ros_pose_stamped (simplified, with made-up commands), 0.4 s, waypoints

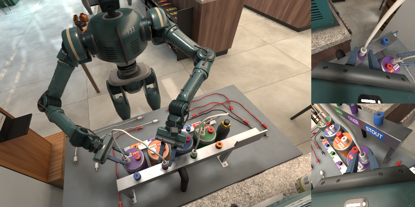R 565 -138 205, 45 67 -59, 83 -56 -1, 30. L 660 21 268, 60 -51 -61, -65 -76 0, 30. Base. Camera 868 -19 868, -63 12 -76, 30 95 -10
right_pose: {position: {x: 0.5655, y: -0.1384, z: 0.2046}, orientation: {x: -0.787, y: -0.417, z: -0.400, w: 0.216}}
right_gripper: {position: 0.0297}
left_pose: {position: {x: 0.6605, y: 0.0208, z: 0.2682}, orientation: {x: 0.842, y: -0.310, z: 0.414, w: 0.153}}
left_gripper: {position: 0.0303}
base: {forward: 0.0000, left: 0.0000, turn_left: 0.000}

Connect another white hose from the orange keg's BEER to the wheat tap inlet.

right_pose: {position: {x: 0.5208, y: -0.1863, z: 0.2297}, orientation: {x: -0.745, y: -0.509, z: -0.356, w: 0.243}}
left_pose: {position: {x: 0.6331, y: 0.0392, z: 0.2859}, orientation: {x: 0.843, y: -0.314, z: 0.407, w: 0.156}}
base: {forward: 0.0000, left: 0.0003, turn_left: 0.000}
